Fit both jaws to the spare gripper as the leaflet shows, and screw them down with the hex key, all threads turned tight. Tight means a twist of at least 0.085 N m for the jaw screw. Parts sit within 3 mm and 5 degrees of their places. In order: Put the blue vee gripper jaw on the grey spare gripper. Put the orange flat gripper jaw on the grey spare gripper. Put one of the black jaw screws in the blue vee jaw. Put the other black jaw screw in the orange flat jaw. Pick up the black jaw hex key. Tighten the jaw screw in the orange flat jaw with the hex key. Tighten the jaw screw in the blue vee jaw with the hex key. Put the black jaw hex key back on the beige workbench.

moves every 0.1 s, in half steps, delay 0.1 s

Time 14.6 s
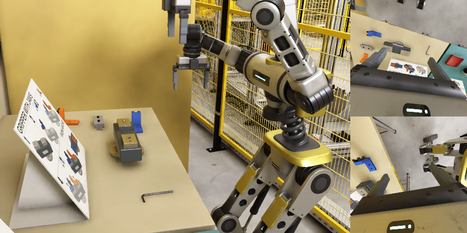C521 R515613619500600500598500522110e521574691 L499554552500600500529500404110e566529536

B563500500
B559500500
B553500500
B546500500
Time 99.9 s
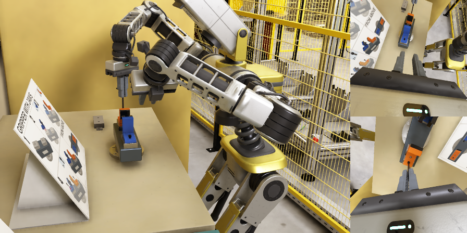C521 R457610581500600500432500427004e475546651 L484588505479571567596500529021e558578450

R500500502500410500500e490516508
R500500502500392500500
R502500500500388500500
R500500500500388500500
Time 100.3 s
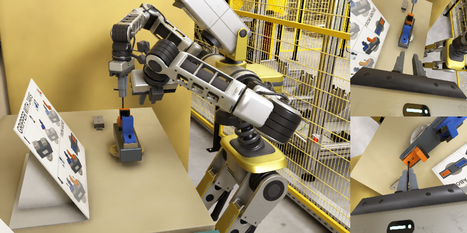C521 R457610582500600500481500402004e473550652 L484588505479571567596500529021e558578450

R500500502500388500500
R500500502500388500500e491518504
R500500500500388500500
R500500500500388500500
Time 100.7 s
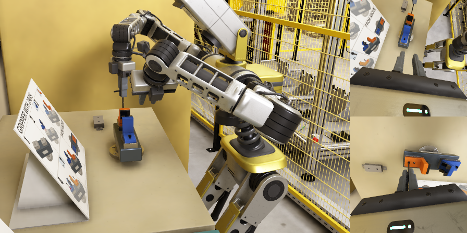C521 R457610582500600500562500421004e470555653 L483588505479571567596500529021e558578450

R498500500500388500500
R498500501500388500500e491520502
R498500500500388500500
R500500500500388500500
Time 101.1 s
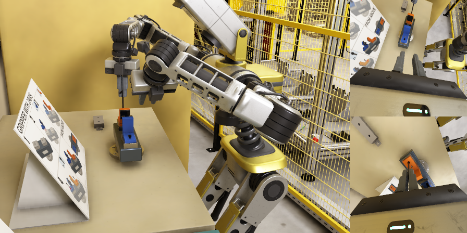C521 R457610582500600500600500495004e467560653 L483588505479571567596500530021e558578450

R500500500500388500500e492516500
R500500500500388500500
R500500500500386500500
R498502500500388500500
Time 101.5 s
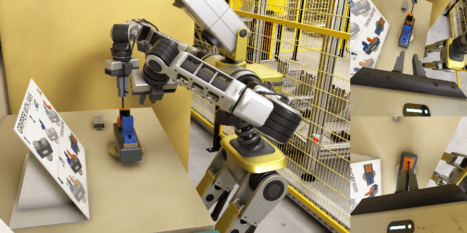C521 R457610582500600500570500572004e465564653 L484588505479571567596500529021e558578450

R499500498500388500500e493514494
R500500498500388500500
R500500498502388500500
R500500500502388500500e495512497
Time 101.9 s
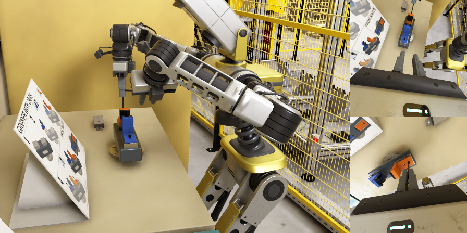C521 R457610582500600500492500600004e463568653 L484588505479571567596500529021e558578450

R500500498500388500500
R502500500500388500500
R502502500500392500500
R500502500500420500500
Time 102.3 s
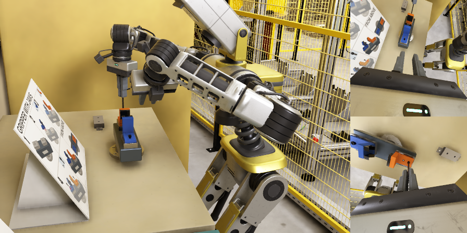C521 R457610582500600500420500560004e462572652 L484588505479571567596500530021e558578450

R500504500500454500500
R500506500500480500500
R500508500e502496500
hold
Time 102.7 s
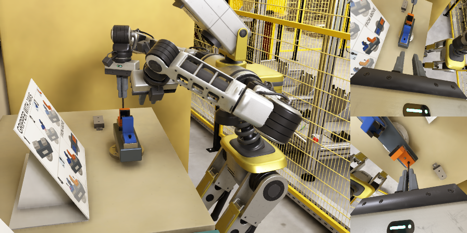C521 R457611582500600500403500522004e461575651 L484588505479571567596500529021e558578450

hold
hold
hold
R500500500500546500500
